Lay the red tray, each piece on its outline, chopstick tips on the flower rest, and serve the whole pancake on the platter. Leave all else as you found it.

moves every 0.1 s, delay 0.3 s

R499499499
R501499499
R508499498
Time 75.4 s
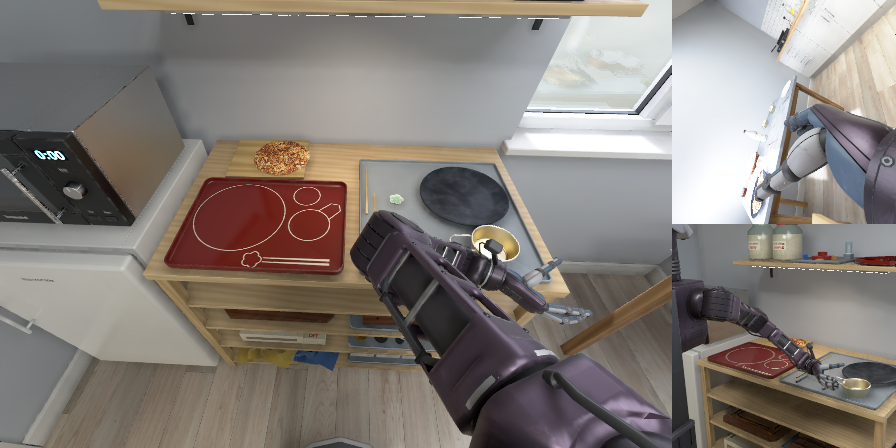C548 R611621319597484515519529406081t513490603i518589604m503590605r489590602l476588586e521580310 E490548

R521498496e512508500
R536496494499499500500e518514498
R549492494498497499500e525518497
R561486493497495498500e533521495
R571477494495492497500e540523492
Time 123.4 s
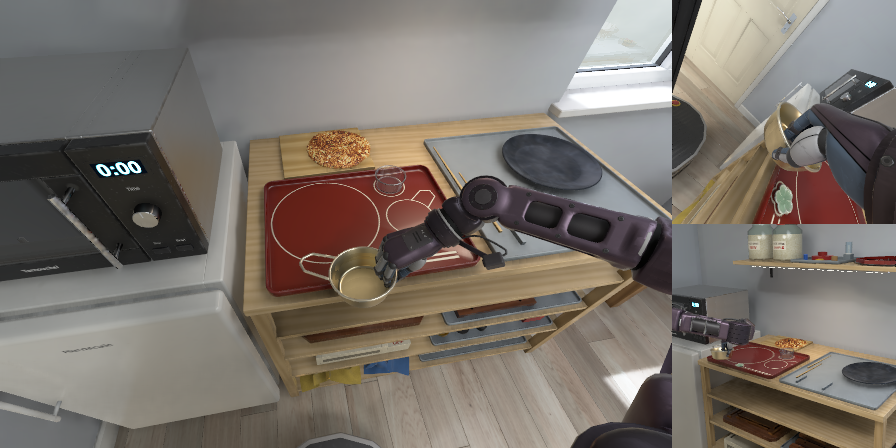C548 R528614319481598498405481474000t512534605i517546606m504543604r489541602l477542592e605564285 E490548

R505499515500519500500
R505498516500519500500
R505498516501519500500
R505498516501519500500
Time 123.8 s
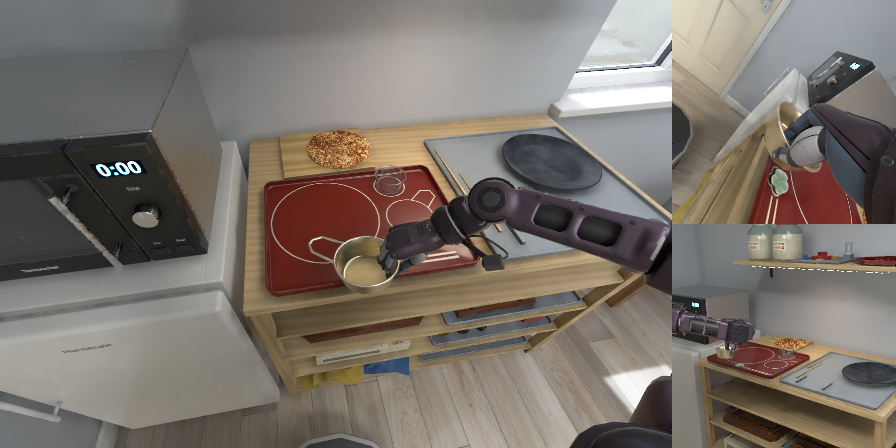C548 R530614324481598502402481493000t512534605i517546606m504543604r489541602l477542592e606563282 E490548

R505499516500520500500
R504499516500520500500t497520491l500498499
R504499516501519500500
R505499516501519500500
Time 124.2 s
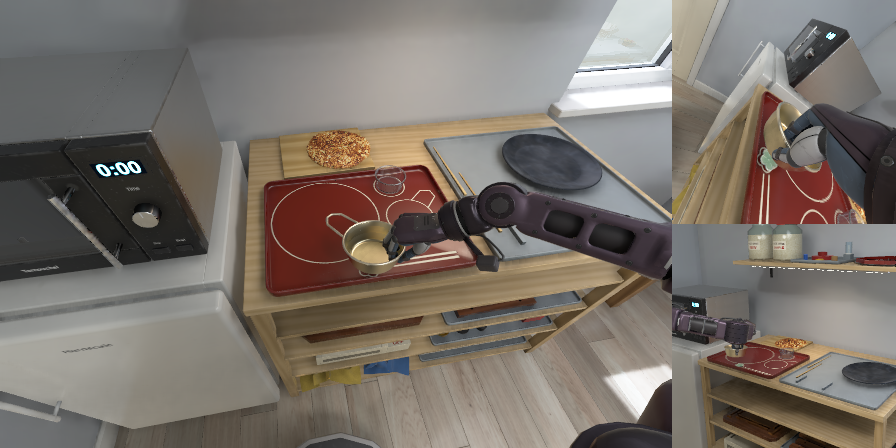C548 R532613331482598507404481520000t512534605i517546606m504543604r489541602l477542592e608562280 E490548

R505499516500520500500
R504499515500520500500
R504499515500519500500
R504499516500520500500
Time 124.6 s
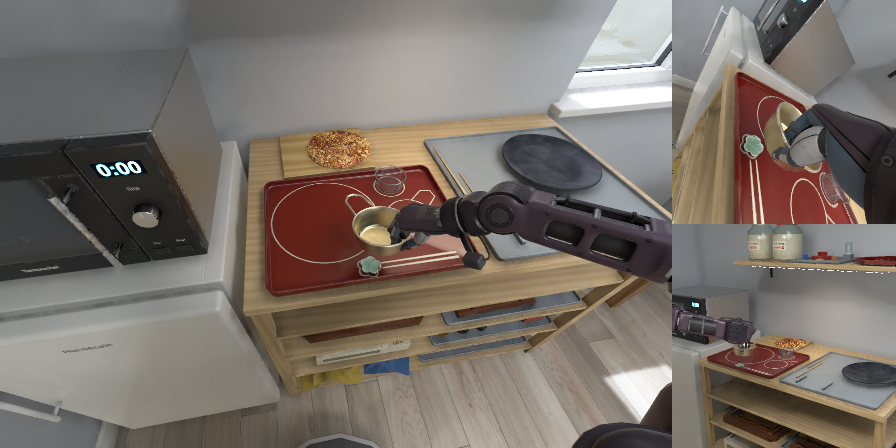C548 R535613338485598512413481546000t512534605i517546606m504543604r489541602l477542591e609561279 E490548

R505500516500520500500
R504500517501520500500t497522490i500486494r500498499
R504499516501519500500t497520491
R505499516500520500500t498523489i499485493m500498499e494504508
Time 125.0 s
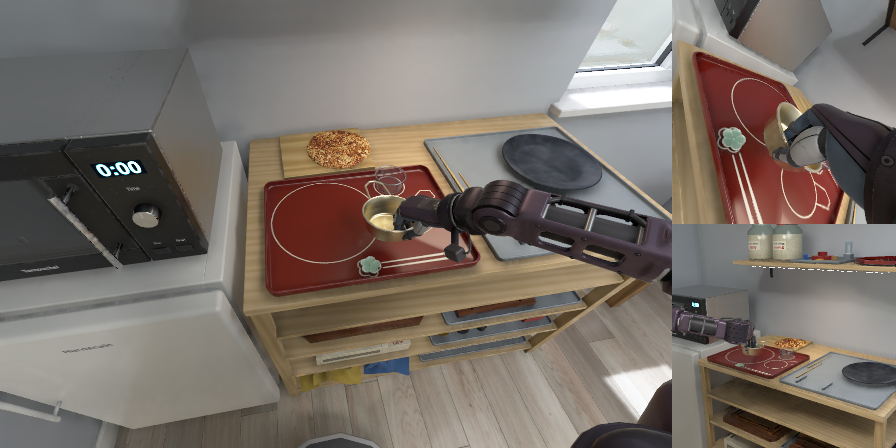C548 R537613345489598515430481569000t512534605i517546606m504543604r489540602l477542591e608561280 E490548

R505499516500520500500t498525488r501498499e493502510
R505500517500520500500e492506510
R504500517501519500500t499521491i502484493e490509511
R504500516501519499500t499522490i503482492e490509511
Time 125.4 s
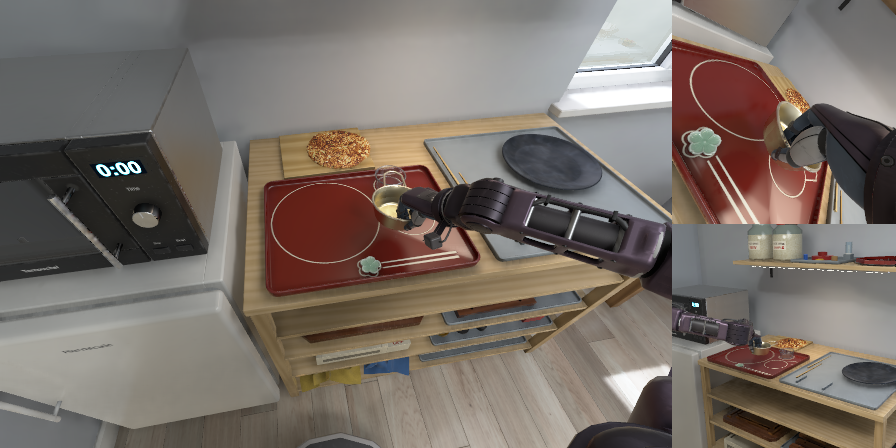C548 R539613352493598518452481585000t512534605i516546606m504543604r489540602l477542591e606564283 E490548

R504500515500519499500t500525488m500496498e489508512
R504501516500520500500t496523489i497490496m500499499r500499499l498499500e487506514
R504501516500520500500i499488495m500499499
R504502515501518500500t497520491l499499500
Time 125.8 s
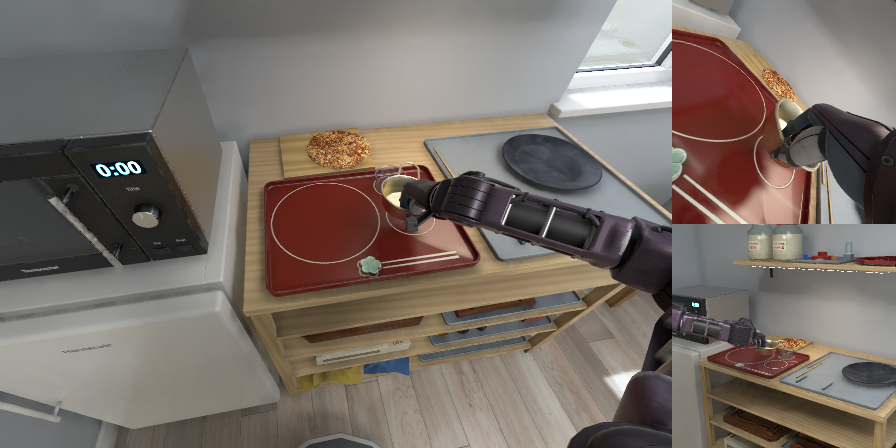C548 R542613359499598520477481595000t514533605i519545605m504542603r490541602l478542591e602567287 E490548

R504509513501516500500
R503518510500512499500
R501527505500507499500
R500531502t497521490i500486494m500498499
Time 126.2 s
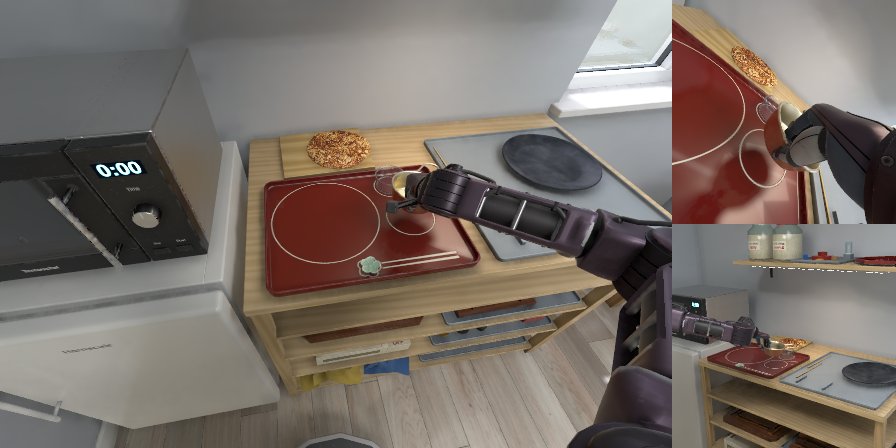C548 R544615366504598519504481598000t513534605i517546606m504543603r489541602l477542592e597569293 E490548

R499529499t497519491
R499523498t497521490
R499514498t496520491i498489495
Ri498490496r500499500
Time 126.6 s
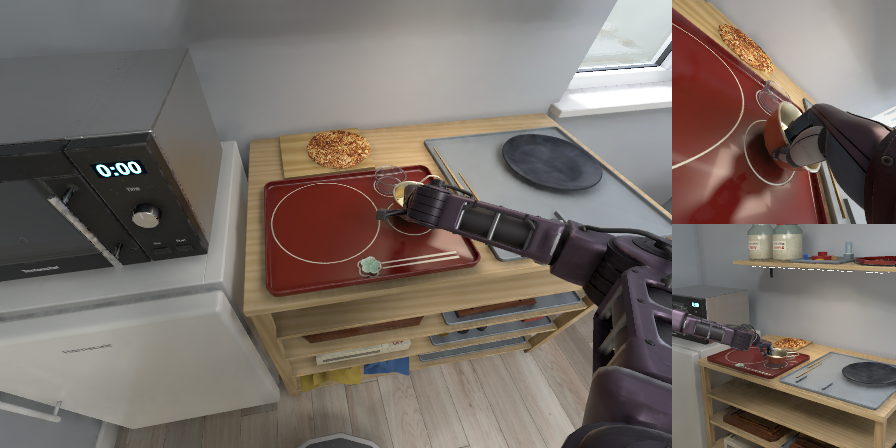C548 R545626368506598518512481597000t513534605i518546606m503542603r489541602l477542592e592575295 E490548

Rt497523490i498489496
Rt498525488i499486494m500498499
Rt499527486i499484492m500497498r501497499
Rt499514494i501491496m500498499r501498499l500499500
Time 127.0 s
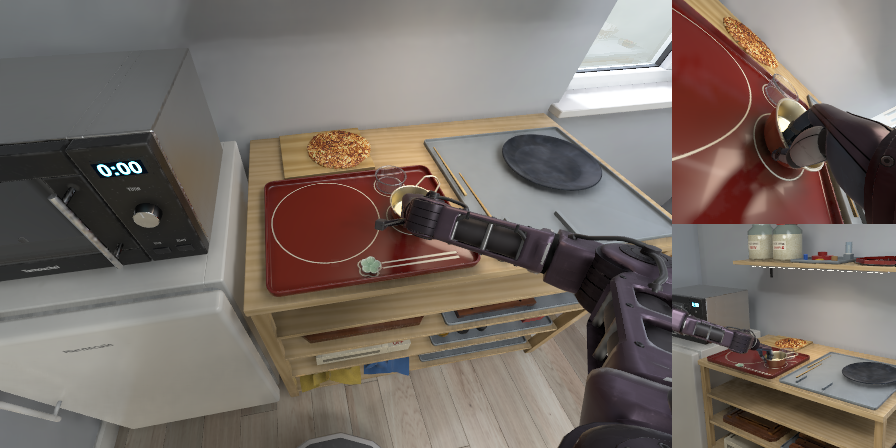C548 R545631368506598519512480597000t512533605i517546606m503542603r489542602l477542592e591578295 E490548

Rt501499500i501500500m500499500r500501500l501500500
Rt499498500i499503501m500503501r500503500l499502500
Rt499496500i500505500m500505500r500505500l499503500
Rt499490500i500511500m500513501r500511500l497514500
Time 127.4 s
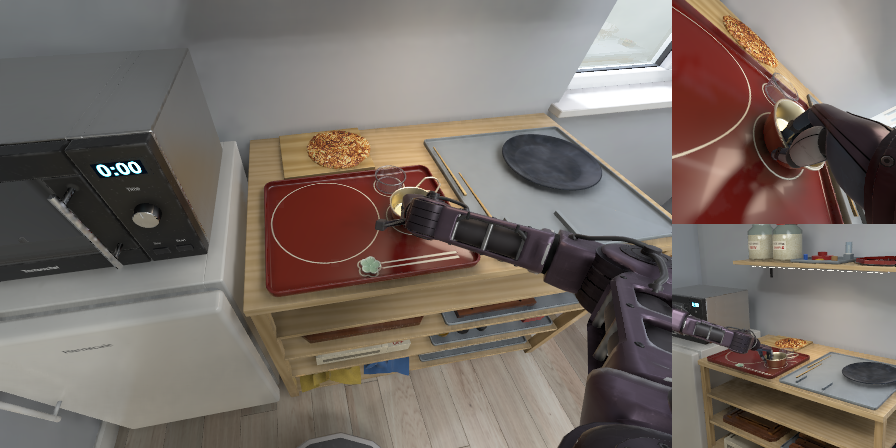C548 R545631368506598519512481597000t513533605i519546605m503542603r490541602l478542592e591578295 E490548

Rt499484499i500516498m500514501r500514500l499521499
Rt500488499i500511499m500513501r500511500l499513500
Rt500494500i500505500m500508501r500509500l500508500
Rr500506500l500502500
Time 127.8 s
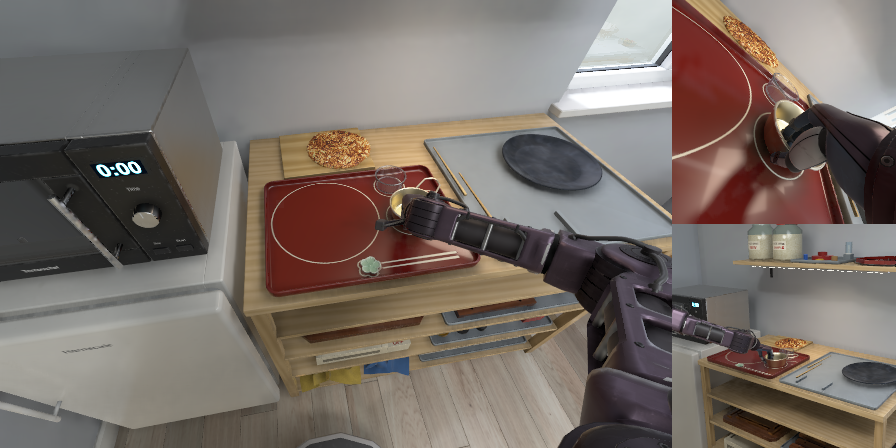C548 R545631368506598519512481597013t512526605i518553606m503550604r489549602l477550592e591578295 E490548

hold
R499495499i500499500
R499487498
R498478497
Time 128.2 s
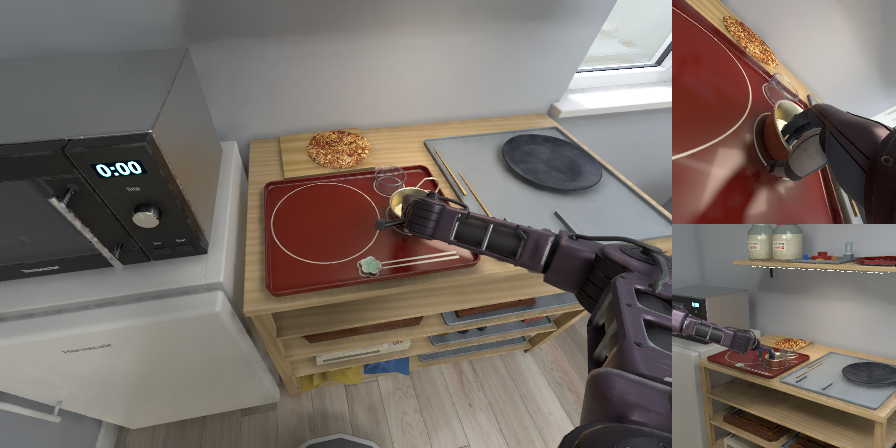C548 R545631368506598519512481597031t512517605i518561605m503560605r489560602l476562592e591578295 E490548

R498472496e505486502
R498473497
R499478497
R499485498
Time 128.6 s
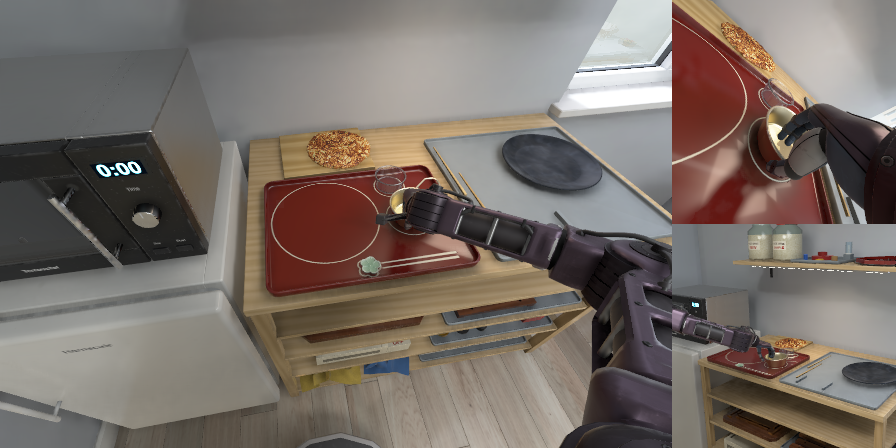C548 R545625367506598519512481597031t512518605i518561605m503561605r489561602l477563592e592576295 E490548

hold
hold
hold
B500498500
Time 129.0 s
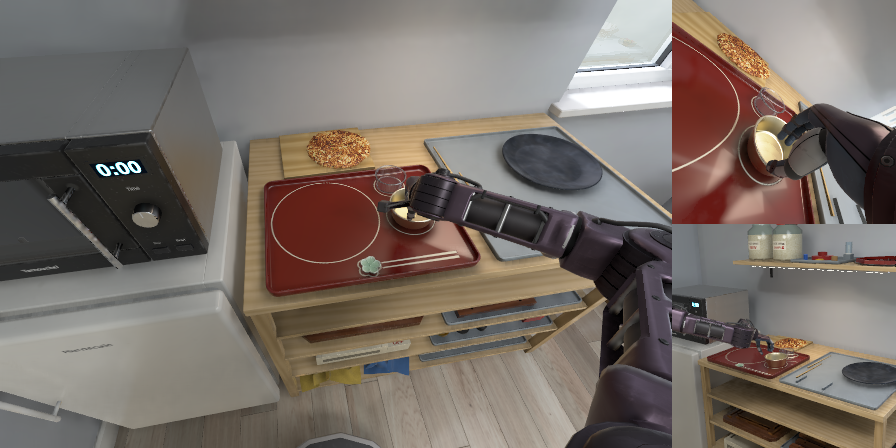C548 R544617367506598519512481597031t512518605i518561605m503561605r489561602l477563592e594572295 E490548

B501493500
B502486500
B503478500
B504470499
B506464499
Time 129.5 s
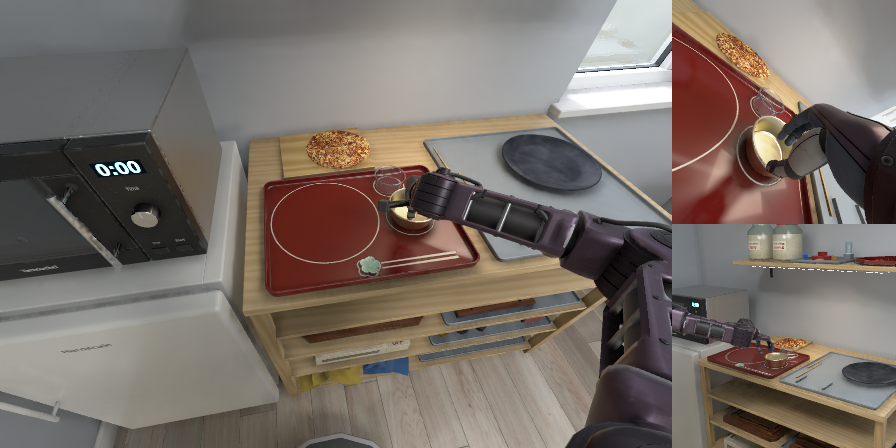C548 R545617367506598519512481597031t512518605i518561605m503561605r489561602l477563592e595572295 E490548

B507458500
B507453500
B507449499
B508445499
